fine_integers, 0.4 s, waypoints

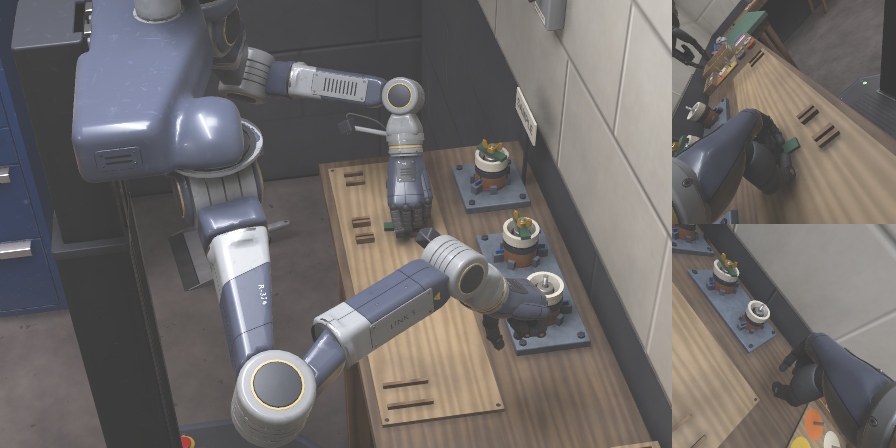R 469 -265 120, 0 1 -100, 93 37 1, 9, tips 15 29 124, 15 63 126, 6 44 75, -10 40 66, -21 39 60. L 383 141 -2, 0 0 -100, 13 99 0, 4, tips 18 -32 105, 18 -60 107, 6 -44 72, -10 -40 64, -21 -39 58. Base. Camera 112 -1357 1299, 8 76 -64, 99 -14 -5
46908,-26452,12043,-17555,-26012,-209,943,1485,2872,12448,1517,6277,12562,646,4354,7456,-1002,4001,6580,-2116,3877,5975,38269,14098,-233,2052,31331,-53,446,1783,-3216,10528,1827,-5965,10676,636,-4358,7234,-968,-4049,6448,-2133,-3907,5835,0,0,0

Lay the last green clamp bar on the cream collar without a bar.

43528,-31576,12124,-15786,-27171,-131,0,1629,4175,12025,1728,4871,12115,628,4354,7049,-1001,4000,6248,-2036,3895,5625,38349,14084,641,2049,31327,-60,0,1783,-3516,10428,1927,-5566,10576,638,-4363,6840,-961,-4007,5999,-2019,-4004,5466,-16,-2,0
